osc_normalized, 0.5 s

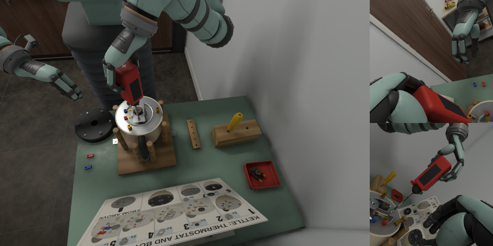R 405 -69 307, 24 35 -91, 51 75 42, 19, tips 12 23 105, 18 55 106, 3 55 105. L 439 78 382, -2 1 -100, -65 76 2, 36, tips 11 -12 104, 18 -60 105, 3 -61 105. Base. Camera 740 130 693, -47 17 -87, 19 98 8

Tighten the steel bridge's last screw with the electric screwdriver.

[0.002, -0.001, -0.002, 0.000, 0.000, 0.000, 0.52, 0.000, 0.000, 0.000, 0.000, 0.000, 0.000, 0.000, 0.000, 0.000, 0.004, -0.001, -0.024, 0.000, 0.000, 0.000, 0.50, 0.000, 0.000, 0.000, 0.006, -0.001, 0.002, 0.000, 0.000, 0.000, 0.000, 0.000, 0.000]
